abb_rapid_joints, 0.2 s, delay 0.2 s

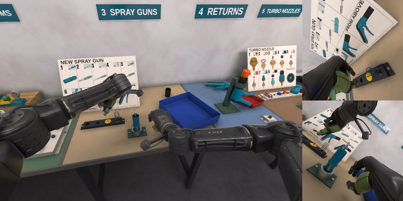R joints 72 46 -92 122 -1 -70 89, 537 -115 838, 56 7 -83, 82 11 56, 18, tips 15 30 124, 23 63 125, 7 63 125, -10 40 66, -22 39 60. L joints 89 5 -90 59 45 -95 56, 637 103 867, -10 44 -89, -97 -24 -1, 5, tips 15 -32 125, 15 -61 126, 6 -44 74, -10 -40 66, -21 -39 60. Torso joints 297. Base. Head -11 35. Camera 109 -19 1282, 80 -16 -58, -20 -98 0
T_ROB_R: MoveAbsJ [71.5,45.9,-92.1,122.5,-1.3,-69.6,88.8], vmax, fine, tool0;
T_ROB_R: g_MoveTo 18.4;
T_ROB_R: Set_thumb [15.1,30.1,124.4];
T_ROB_R: Set_index [23.5,63.5,125.4];
T_ROB_R: Set_middle [6.6,63.5,125.5];
T_ROB_R: Set_ring [-9.5,40.3,65.8];
T_ROB_R: Set_little [-21.6,39.3,59.6];
T_ROB_L: MoveAbsJ [89.4,5.5,-90.3,58.7,45.1,-94.8,56.4], vmax, fine, tool0;
T_ROB_L: g_MoveTo 5.1;
T_ROB_L: Set_thumb [14.6,-32.1,124.7];
T_ROB_L: Set_index [15.4,-60.7,125.8];
T_ROB_L: Set_middle [6.4,-43.6,74.4];
T_ROB_L: Set_ring [-9.8,-40.3,65.9];
T_ROB_L: Set_little [-21.5,-39.2,59.8];
Set_torso [297.1];
Set_base [0.0,0.0,0.0];
Set_head [-11.4,35.5];

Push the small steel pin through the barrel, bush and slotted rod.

T_ROB_R: Set_thumb [15.1,30.1,123.8];
T_ROB_R: Set_index [23.6,63.5,125.0];
T_ROB_R: Set_middle [6.6,64.0,125.0];
T_ROB_R: Set_ring [-9.5,40.4,65.9];
T_ROB_R: Set_little [-21.5,39.4,59.6];
T_ROB_L: MoveAbsJ [88.0,4.9,-90.7,58.0,44.3,-93.9,57.1], vmax, fine, tool0;
T_ROB_L: g_MoveTo 5.4;
T_ROB_L: Set_thumb [14.6,-31.8,124.7];
T_ROB_L: Set_index [15.3,-61.1,125.8];
T_ROB_L: Set_middle [6.4,-43.6,74.5];
T_ROB_L: Set_ring [-9.9,-40.2,66.1];
T_ROB_L: Set_little [-21.3,-39.3,60.0];
Set_base [0.0,-0.1,0.0];
